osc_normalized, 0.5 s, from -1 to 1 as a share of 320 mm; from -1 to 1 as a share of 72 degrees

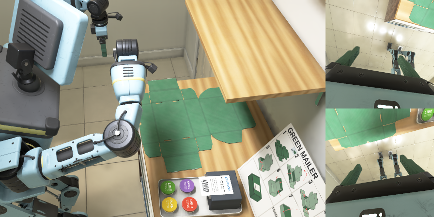R 430 43 265, 0 0 -100, 0 -100 0, 110. L 343 426 213, 0 0 -100, 0 -100 0, 110. Base. Camera 384 -888 1188, 12 67 -73, 99 -17 1

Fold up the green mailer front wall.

[0.000, 0.000, 0.000, 0.000, 0.000, 0.000, -1.00, 0.000, 0.001, -0.002, 0.000, 0.000, 0.000, -1.00, 0.102, 0.209, 0.009]
